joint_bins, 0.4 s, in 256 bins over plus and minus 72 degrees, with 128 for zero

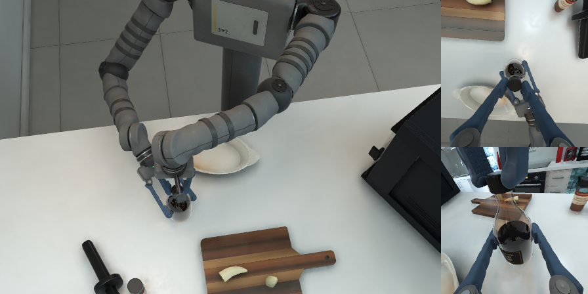R joints 39 28 -39 96 -127 51 -33, 664 -16 68, 53 76 -38, 82 -58 -1, 75. L joints 98 -5 -79 36 -139 128 16, 660 -19 190, 0 -1 -100, 34 -94 1, 31. Camera 1163 239 1506, -45 -12 -89, -29 96 2

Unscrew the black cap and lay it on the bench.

128 128 128 128 128 128 128 127 128 127 128 127 127 129 210 26
